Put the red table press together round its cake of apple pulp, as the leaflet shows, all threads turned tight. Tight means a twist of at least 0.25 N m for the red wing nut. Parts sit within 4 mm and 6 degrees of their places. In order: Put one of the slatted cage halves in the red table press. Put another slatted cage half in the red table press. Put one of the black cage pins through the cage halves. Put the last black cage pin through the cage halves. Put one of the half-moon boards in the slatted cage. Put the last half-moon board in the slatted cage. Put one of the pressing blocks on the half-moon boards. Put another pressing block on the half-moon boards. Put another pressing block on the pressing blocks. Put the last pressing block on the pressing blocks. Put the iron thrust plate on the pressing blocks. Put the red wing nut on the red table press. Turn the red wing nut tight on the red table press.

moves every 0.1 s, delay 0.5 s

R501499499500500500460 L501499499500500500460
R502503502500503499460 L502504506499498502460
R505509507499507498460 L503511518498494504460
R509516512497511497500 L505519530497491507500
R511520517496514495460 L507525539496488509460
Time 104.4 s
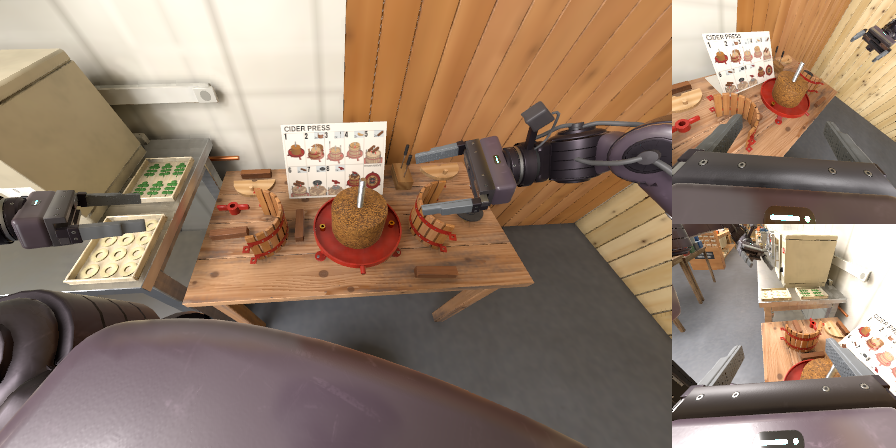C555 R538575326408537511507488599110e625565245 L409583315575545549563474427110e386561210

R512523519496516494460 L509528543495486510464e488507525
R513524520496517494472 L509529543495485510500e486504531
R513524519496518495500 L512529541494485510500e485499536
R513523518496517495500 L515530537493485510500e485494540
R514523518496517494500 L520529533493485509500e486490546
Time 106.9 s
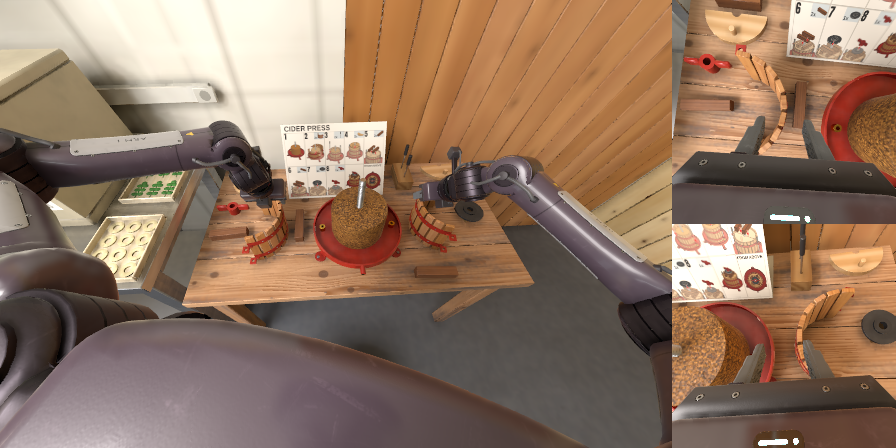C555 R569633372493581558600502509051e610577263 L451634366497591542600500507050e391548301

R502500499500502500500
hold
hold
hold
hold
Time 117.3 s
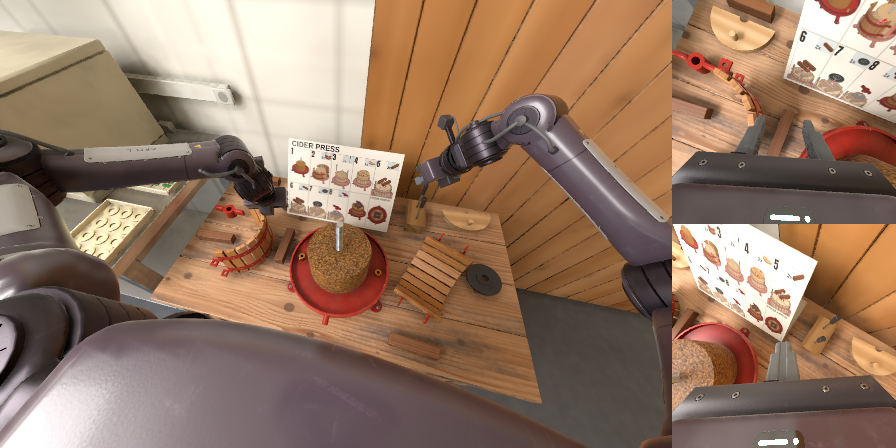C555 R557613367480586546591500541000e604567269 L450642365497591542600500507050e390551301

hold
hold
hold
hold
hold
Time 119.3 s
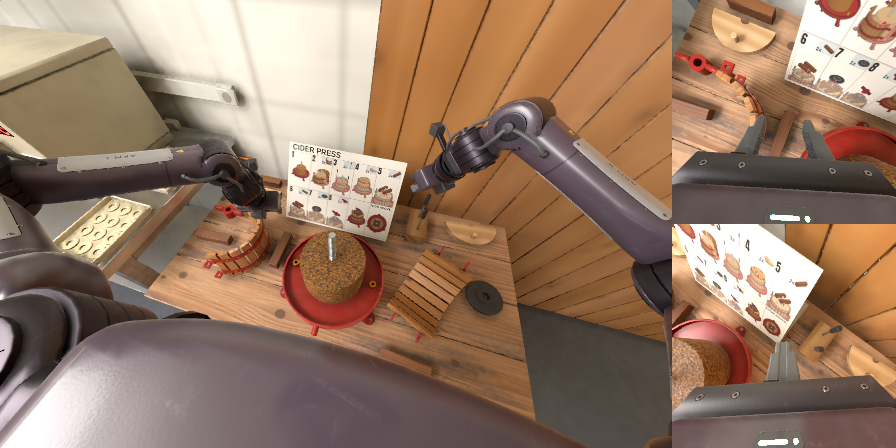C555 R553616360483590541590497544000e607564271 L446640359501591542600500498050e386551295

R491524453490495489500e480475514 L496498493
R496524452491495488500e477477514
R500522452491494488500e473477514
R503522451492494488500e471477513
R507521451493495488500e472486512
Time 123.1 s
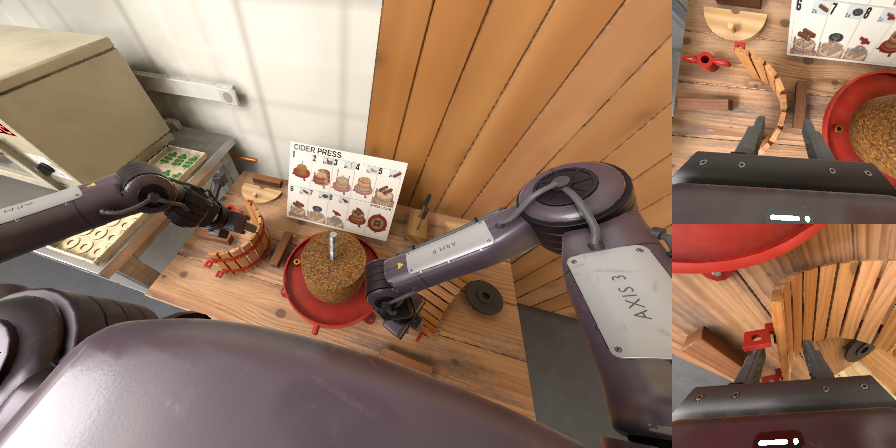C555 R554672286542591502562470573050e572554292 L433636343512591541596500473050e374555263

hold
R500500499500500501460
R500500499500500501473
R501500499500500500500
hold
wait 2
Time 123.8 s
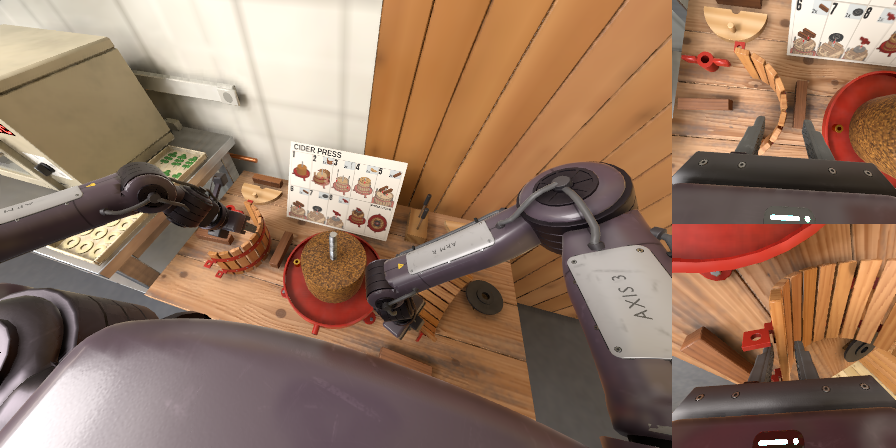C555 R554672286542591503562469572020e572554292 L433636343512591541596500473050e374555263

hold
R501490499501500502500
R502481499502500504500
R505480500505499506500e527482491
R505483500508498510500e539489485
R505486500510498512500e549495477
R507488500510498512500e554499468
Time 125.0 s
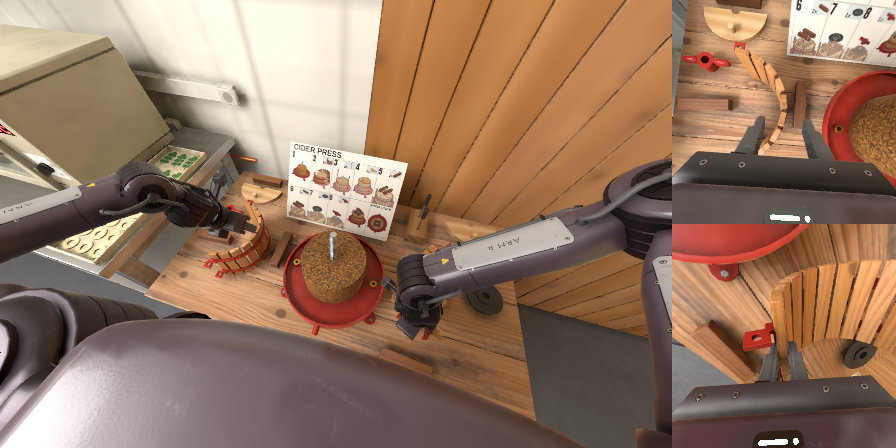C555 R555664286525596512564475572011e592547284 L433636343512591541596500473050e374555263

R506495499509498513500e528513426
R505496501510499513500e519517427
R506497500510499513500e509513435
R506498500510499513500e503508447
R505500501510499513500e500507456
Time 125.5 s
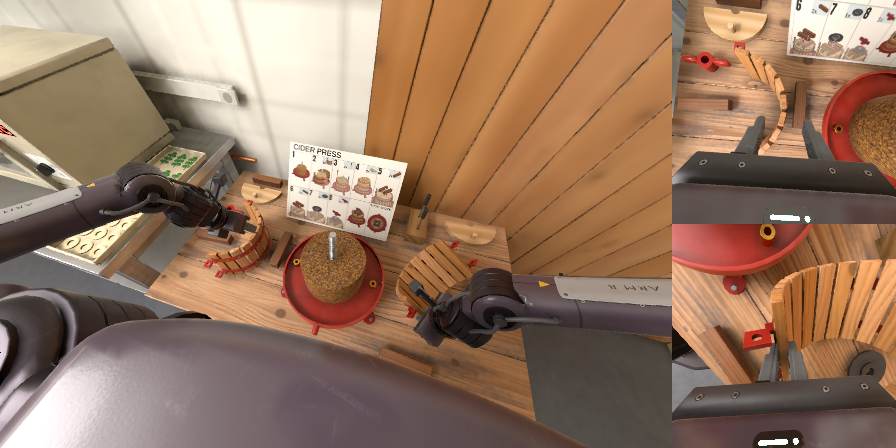C555 R558660287498596527567481572011e621550255 L433637343512591541596500473050e373555263

R505500501510498513500e498505466
R506501500510498513500e497503478
R505502500510498514500e497504487
R504503499510498514500e498505494
R503504500510498513500e499508501
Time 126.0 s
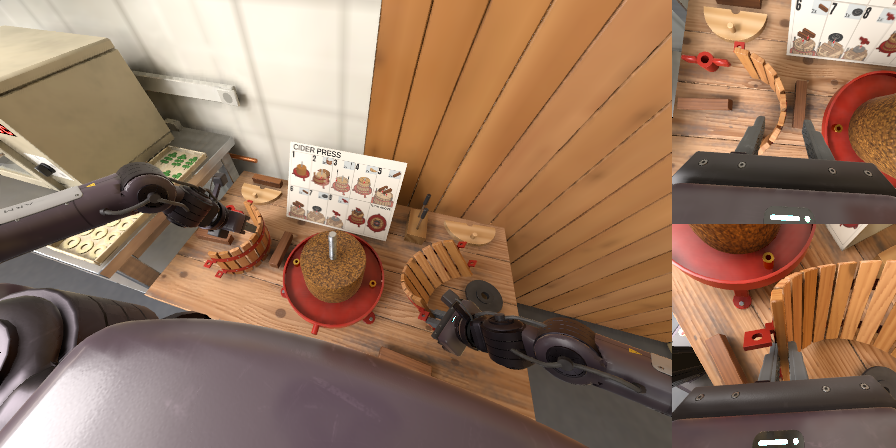C555 R560659288472587541568487572011e630555220 L433636343512591541596500473050e373555264

R502505500510499513500e499511506
R501506500510498513500e499515510
R501507499509498513500e499516513
R500507500510498513500e498520516
R499507500510498512500e496524517
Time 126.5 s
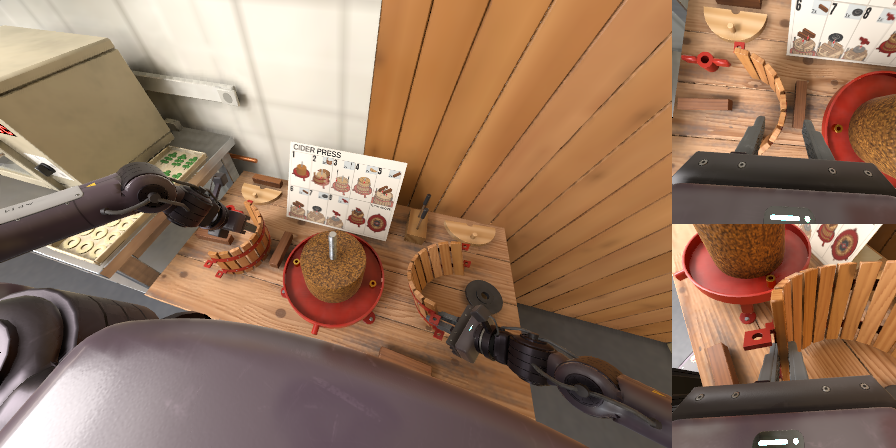C555 R563661288448568552567494574011e629558209 L433637343512591541596500473050e373555264

R499506499508499510500
R500502499506499506500
R500500499
hold
R500498500502500500500
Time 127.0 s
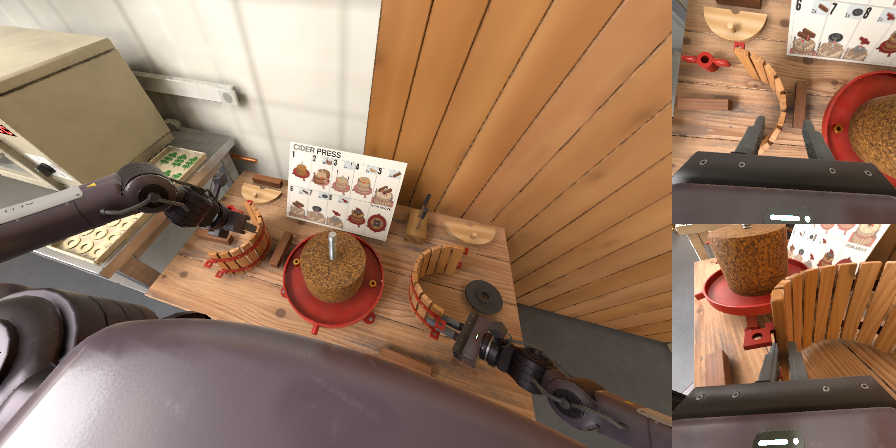C555 R564665288432543559565499576011e628566215 L433636343512591541596500473050e373555264

hold
R500499499
R500503499504500501500
R499507499505500502500
R499507499
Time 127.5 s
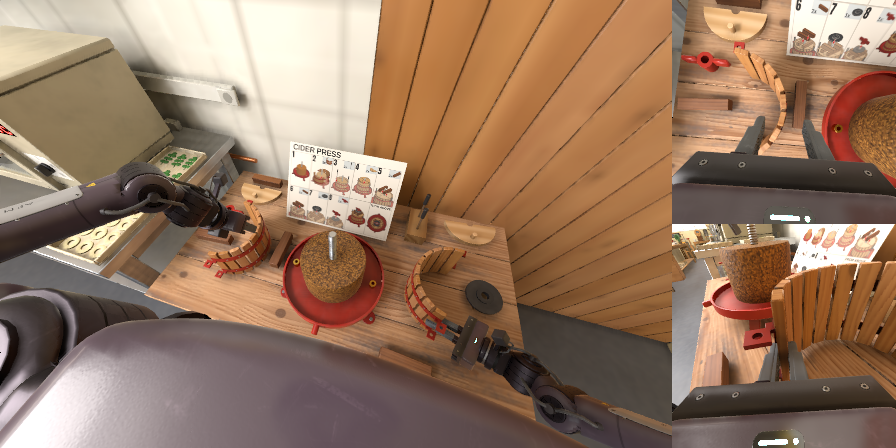C555 R564667288427532560563501577011e627572218 L433636343512591541596500473050e373555264

R500505500503500500500
R500502500
R499500499502500500531
R499499499501500500500
hold
R500499499501500500500
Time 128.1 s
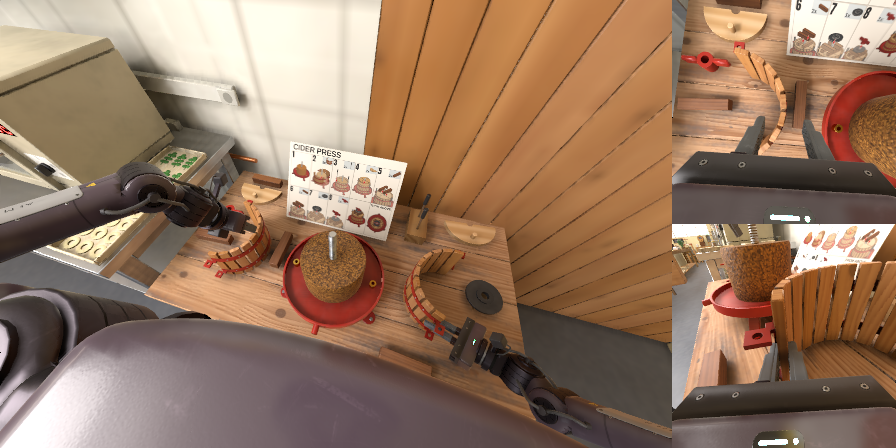C555 R564670288426529561563500577011e626576220 L433636343512591541596500473050e373555264

hold
hold
hold
hold
R510496491 L499505499
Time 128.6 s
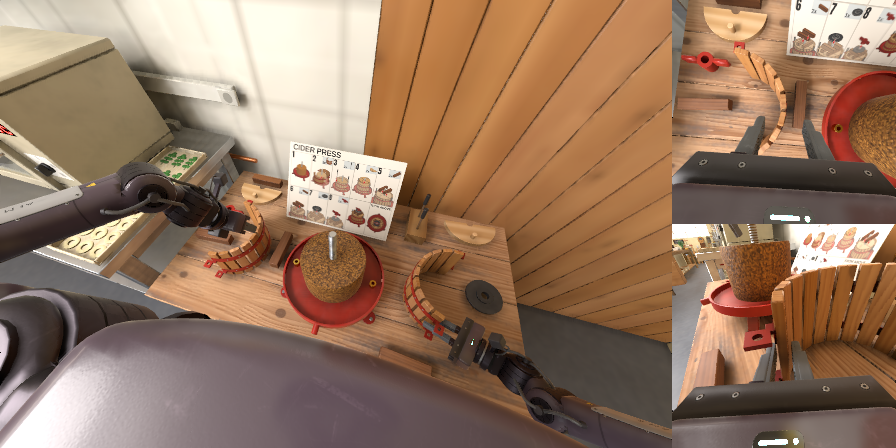C555 R564671289426528561563499577026e626578221 L433636343512591541596500473050e373555264

R520491482 L499511499500501500500
R525486478 L499511499
R524479479 L500508499
R515465487 L500504499
R505453497500501500508
R502453507498505498500
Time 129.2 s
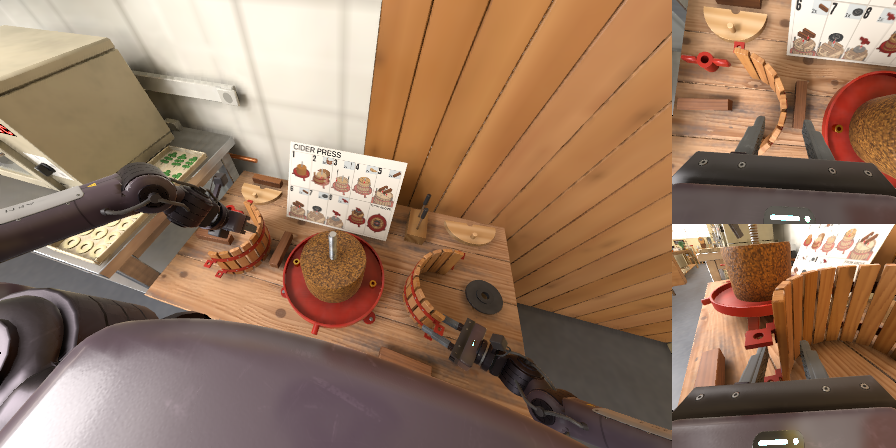C555 R565670287426528561563499577042e626577220 L433637343512591541596500473050e373555264

R504461515496509496500
R506475522495513496500
R507489525494516495500
R507497526493517495500
R506499524492517495500
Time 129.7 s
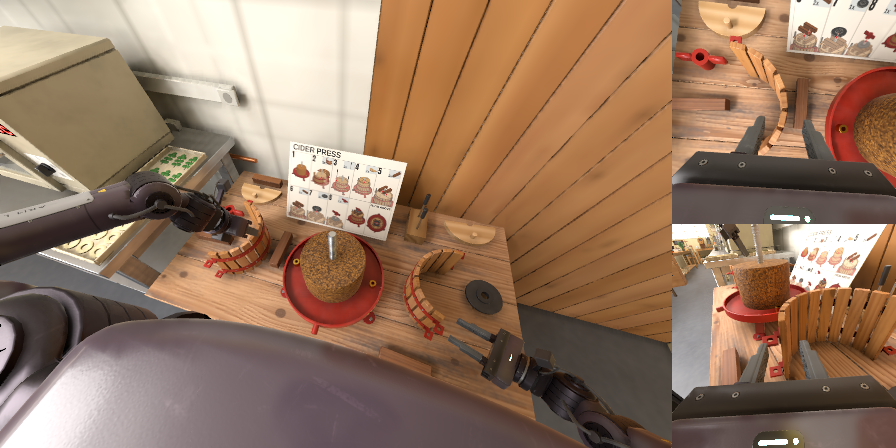C555 R575655280427528562564499577042e628561205 L432641344512591540596500472050e373554265

R503499522492516496500
R501499520492517496500
R500499519492517496500
R499499518492517497500
R498499517491517497500
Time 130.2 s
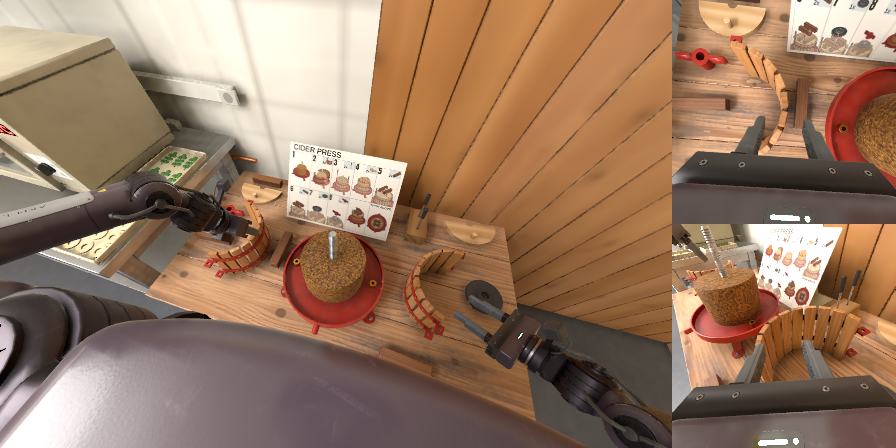C555 R578644292447541574581500558050e626552196 L433641344512591540596500472050e373554265

R496499516491517498500
R493499513491517498500
R491499511491517499500
R488499509491517500500e503510538
R486500507491516500500
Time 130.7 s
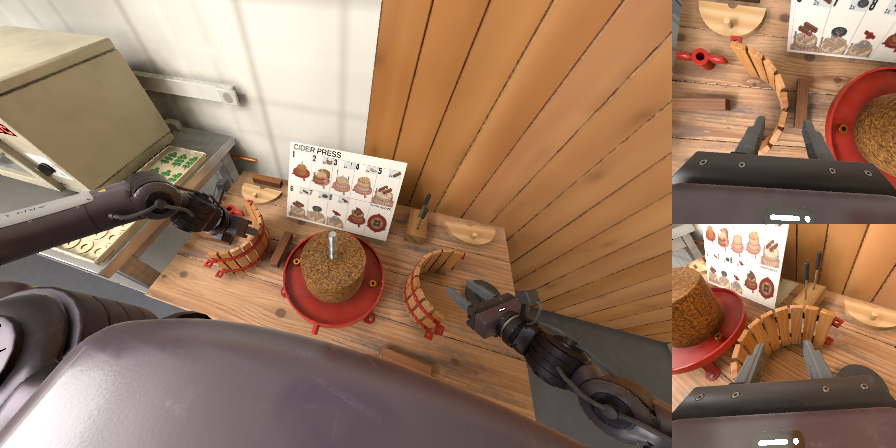C555 R579643303475556579596500530050e628555200 L433641344512591540596500472050e373555265

R486499505492514501500
R486499503493513501500
R487499502493513501500
R487500501494513502500
R487500501494512502500e479517555
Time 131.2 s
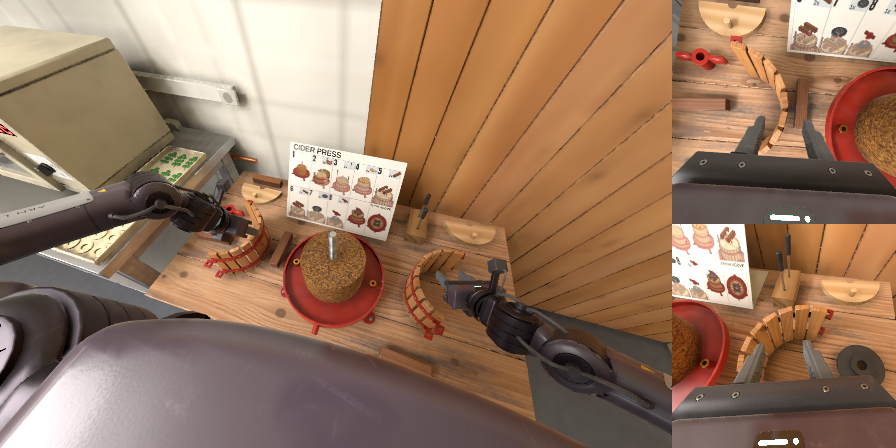C555 R574643311501570571600501498050e630561215 L433641344512591540596500472050e373555265

R483500500493512503500e472503564
R480499501492514503500e465475576
R484499501492515502500e461457569
R491499499493512500500e469466545
R495500497495508500500e482482524
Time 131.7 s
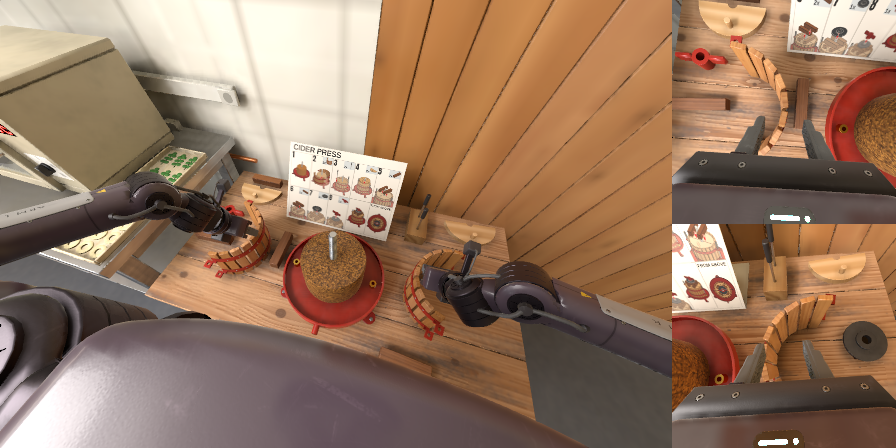C555 R566643313516579560596501473050e625569240 L433642343512591540596500472050e373554265

R499500497e491494509
Re497499502 L502498498
hold
hold
R503511504e500500500 L502512505
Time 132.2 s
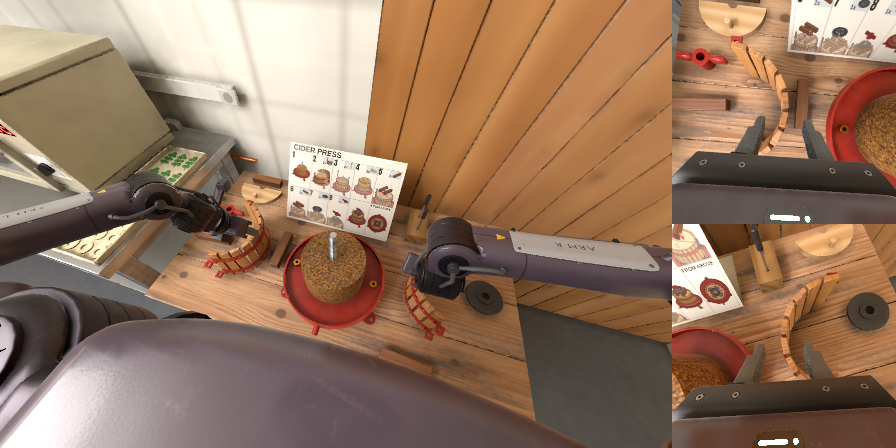C555 R558642314524586546588500452050e609558271 L433642343512591540596500472050e374554264

R506523509501499501500e503504496 L504524509
R508526512 L505526511
R508523511 L505523510
R506518507500500500500 L503518507
R504512505 L501513504
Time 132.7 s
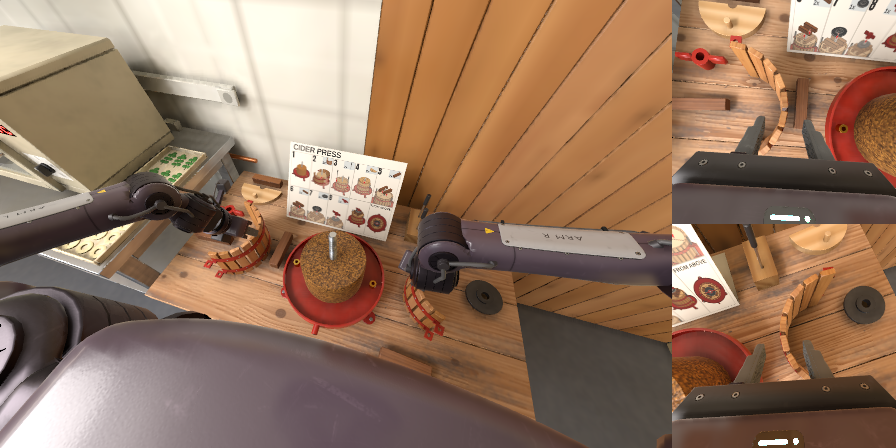C555 R557642314526587543586500449050e606556274 L433642343512591540596500472050e373555265

L500506502
R501501499
hold
R501499499500500500460 L501499499501500500460
R500499499500500500460 L501499499500500500460
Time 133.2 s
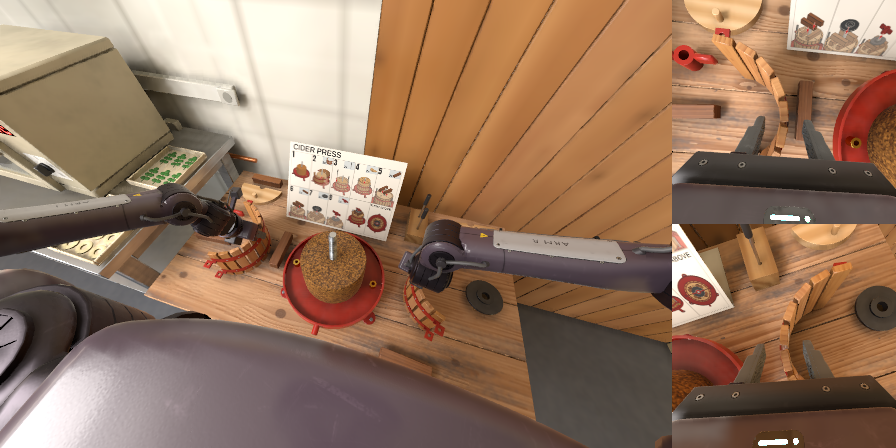C555 R560654320525587543586500450050e607560272 L434654348512591540596500472050e376554276

R500500500500500501460 L500500499500500500460
R500500499
R500500499500500500463 L501499498500500501460
hold
hold
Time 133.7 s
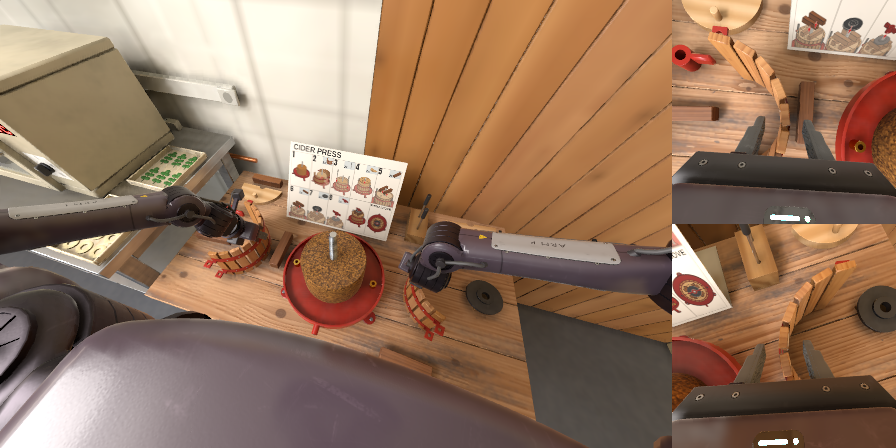C555 R561656321525586543586500450050e608561272 L435656350512590541596500472050e377554278

hold
hold
hold
hold
hold
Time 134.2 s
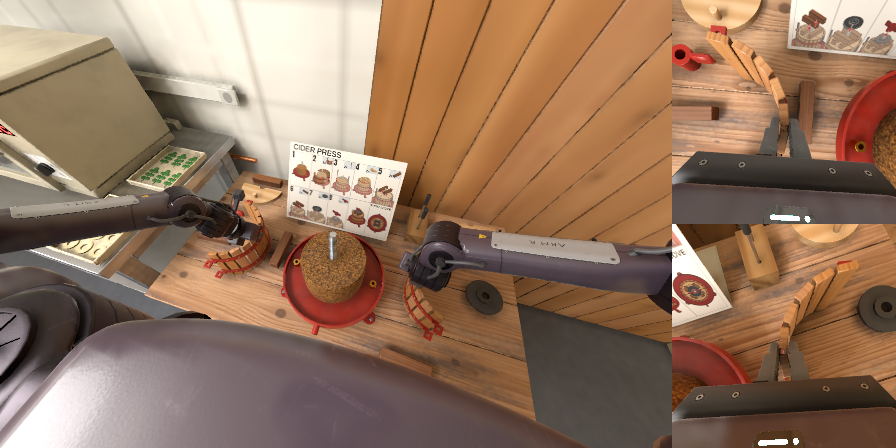C555 R561656321525587543586500450013e608561272 L435657349511591540596500472013e377554278

R501487499 L500487500
R499473499 L499476501500499500500
R495463502501497499500e498477505 L497469504501496500500
R486460505501493499500e491466511 L493467507501493500500
R476458511501488499500e485458513 L487471515501489501500
R469459515500485499500e484463511 L484478521501486501500
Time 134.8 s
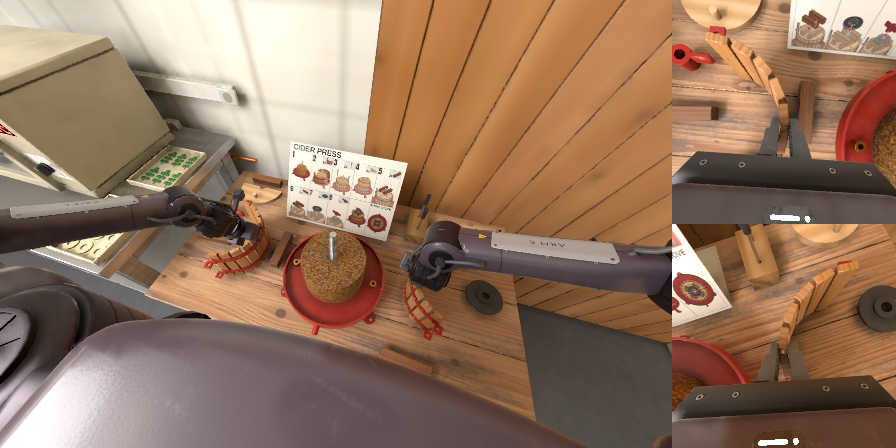C555 R561656321525587543586500450012e608561272 L435656349512591540596500472012e377554278

R466460517500483500500e486473508 L483482523501485501500
R465460516501483500500e487478506 L485484519501486500500
R466458513501483500500 L490487513501489500500
R466458510501482499500 L494491506501494501500
R466457509501482499500 L497494501501497501500
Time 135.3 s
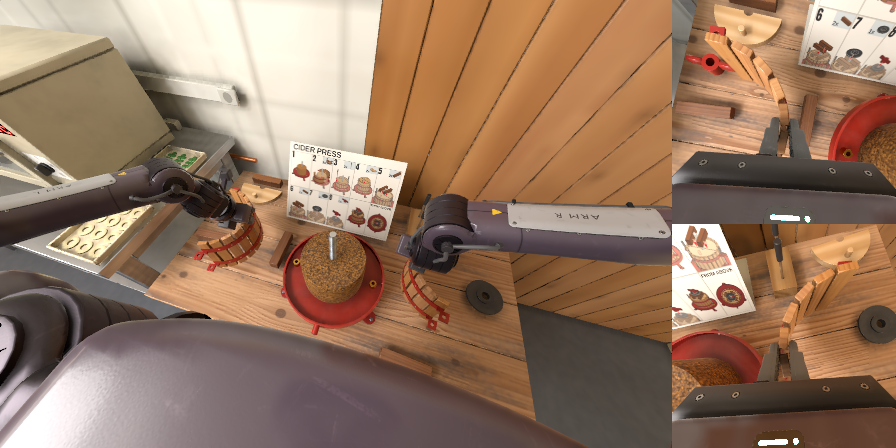C555 R552636325519587546592500462012e605546275 L430642355506591541599500486012e376554275

R466457507501482500500
R467458503501482500500 L500498499500500501500
R469461500501482500500
R471462496501481500500
R473462493501481500500
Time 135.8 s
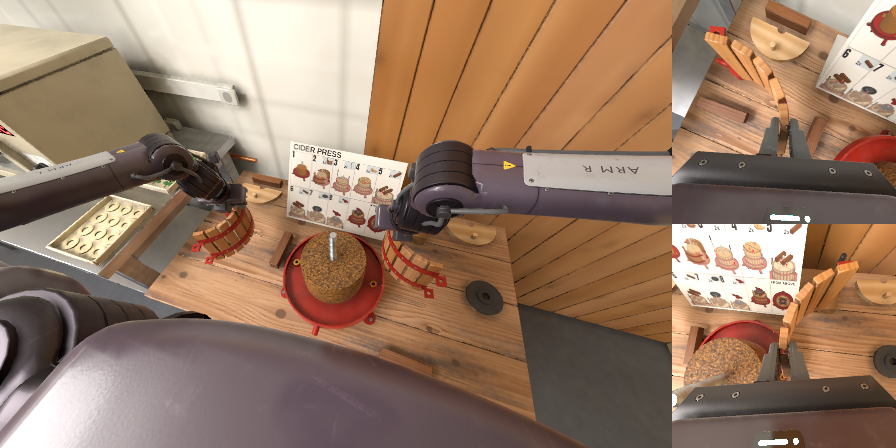C555 R533614332503587550600500495012e599534277 L424636363498591542600499505012e378552279

R474462488501482500500e492484497 L501497497
R475463485501482499500e493483496
R476466481501482499500e495486496
R478471478501482500500e497490496
R480480474501481500500e500494497
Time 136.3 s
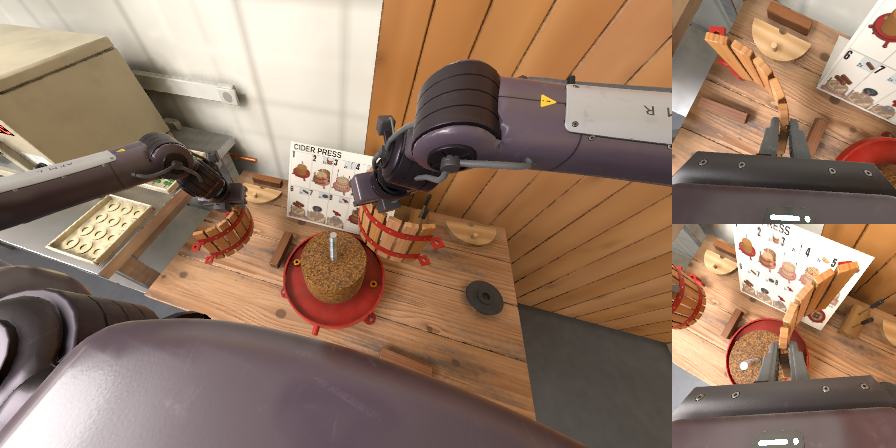C555 R515593333484587547595501530012e595525276 L424636363498591542600500506012e378552279

R482492471501481500500e501499499
R484508467500482500500e502506502
R486521463500482500500e503512504
R487530461501482500500e504516506
R488535461501483500500e501517508
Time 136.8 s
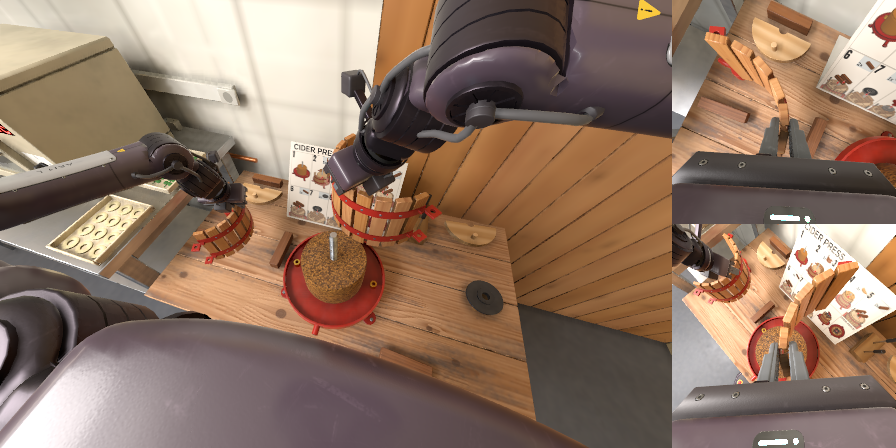C555 R501576324469587539579500561012e593517274 L424636363498591542600500506012e378552279

R488537461500484499500
R489537462500484499500
R491536467500486500500e494528513
R494535474500489500500e494528512
R498534485501494500500e495521508
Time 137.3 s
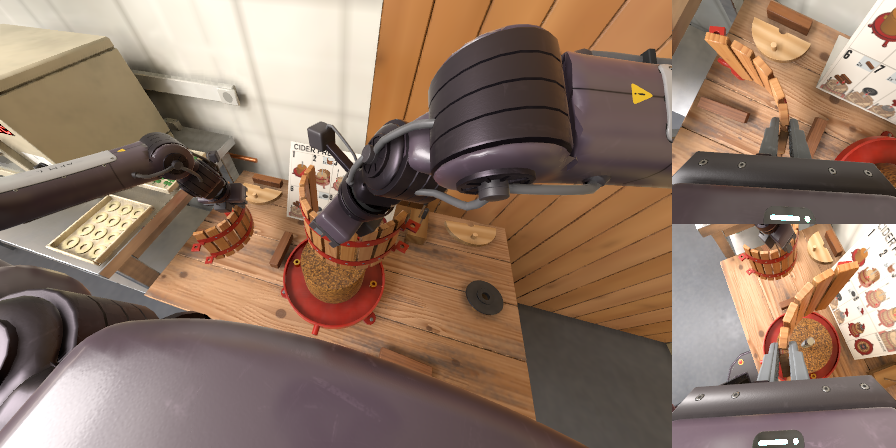C555 R492586305457586527552500585012e596522275 L424636363498591542600500506012e378552279

R501533494501498500500
R501532498
R501532499
R502533499
R502532499
